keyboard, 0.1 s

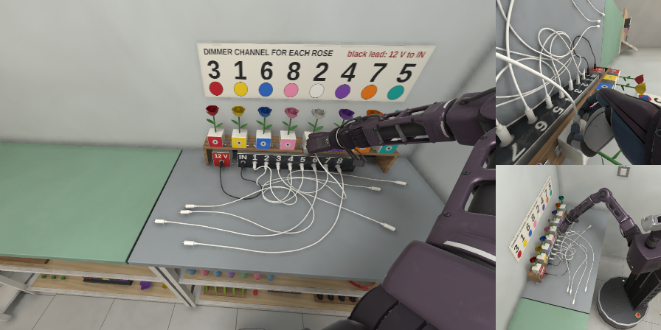R 230 419 528, 16 68 71, -98 21 2, 3, tips 16 27 90, 16 48 91, 5 38 53, -9 36 47, -18 35 43. Base. Camera 542, 0 68 73, 100 0 0

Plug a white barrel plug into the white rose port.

> w1 x3
